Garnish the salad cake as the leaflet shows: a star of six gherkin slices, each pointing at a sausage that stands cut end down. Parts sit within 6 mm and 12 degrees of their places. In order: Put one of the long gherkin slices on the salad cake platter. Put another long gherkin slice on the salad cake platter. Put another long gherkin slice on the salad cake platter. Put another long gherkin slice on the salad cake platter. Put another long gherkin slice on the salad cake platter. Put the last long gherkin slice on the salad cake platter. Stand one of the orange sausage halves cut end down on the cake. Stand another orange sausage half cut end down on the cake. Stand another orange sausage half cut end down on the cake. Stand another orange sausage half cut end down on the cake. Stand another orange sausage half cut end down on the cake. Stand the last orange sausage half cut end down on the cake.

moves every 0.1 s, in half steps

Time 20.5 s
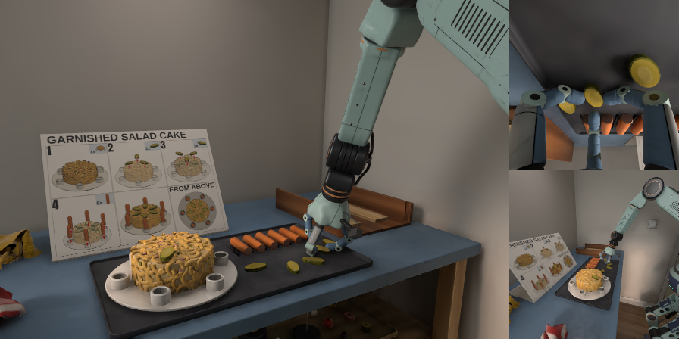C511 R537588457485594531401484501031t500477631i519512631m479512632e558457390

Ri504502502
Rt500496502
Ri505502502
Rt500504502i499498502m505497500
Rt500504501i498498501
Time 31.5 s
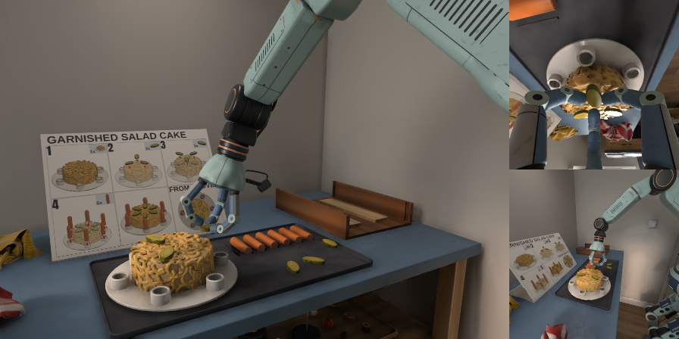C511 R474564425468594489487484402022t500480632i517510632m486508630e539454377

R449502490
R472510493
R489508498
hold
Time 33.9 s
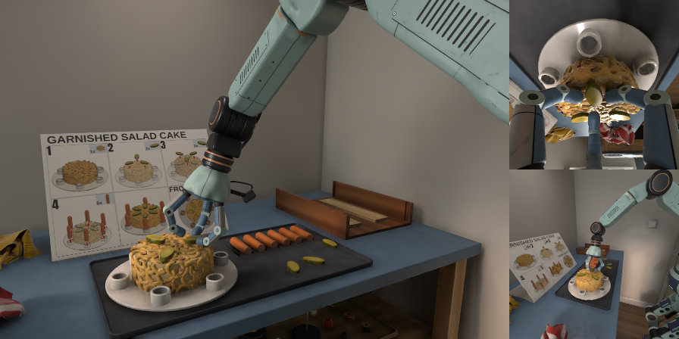C511 R468570424468594488489484402033t500475632i521513632m480511631e534459379

R500486500
R502472502
R517462505
R537462511500504500500
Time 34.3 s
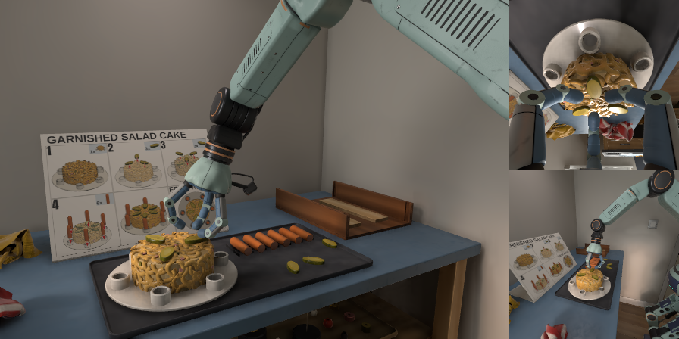C511 R470565425468594489489484402034t500474632i522513632m479512632e536456378

R565482518500516500500
R588504523500528500500
R601518526500536500500
R606524528500542500500
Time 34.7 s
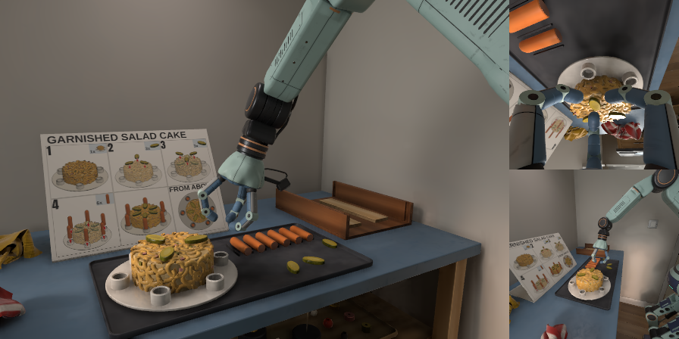C511 R487564430466594495471484406034t500474632i522513632m479512632e545450377

R608526527500546498500
R608526527500546498500
R603530526500544498500
R597532525500540498500
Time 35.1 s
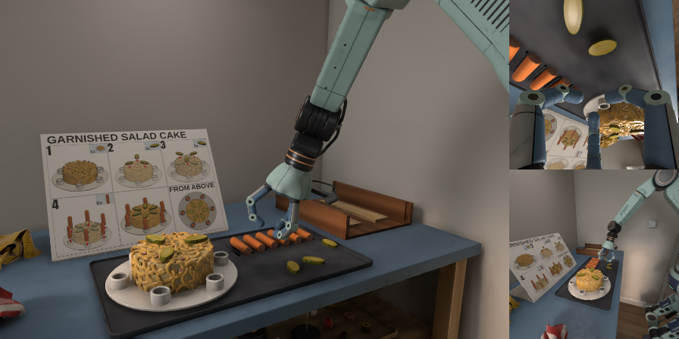C511 R511570436466594506441484421034t500474632i522513632m479512632e554447379

R588534523500530498500
R577534519500518498500
R554532514
R528526509
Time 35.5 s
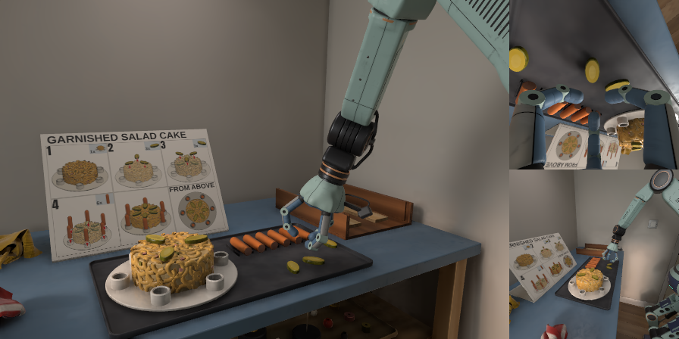C511 R527578441467594511429483431034t500474632i522513632m479512632e560449383

R511514504502500500500
hold
hold
hold
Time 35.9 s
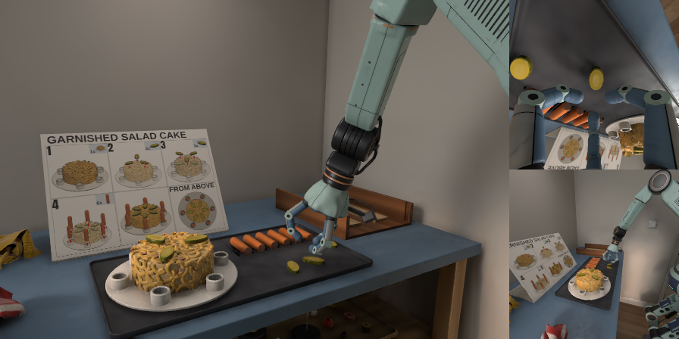C511 R529579441467594512429484431034t500474632i522513632m479512632e560450385

hold
R500510498
R501520496498500498500
R501530496
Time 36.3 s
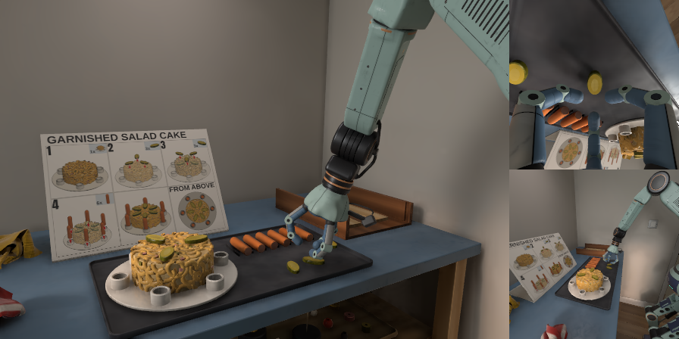C511 R529582441468594511429484431034t500474632i522513632m479512632e560452386

R500532498
R502530498
R502522500
hold
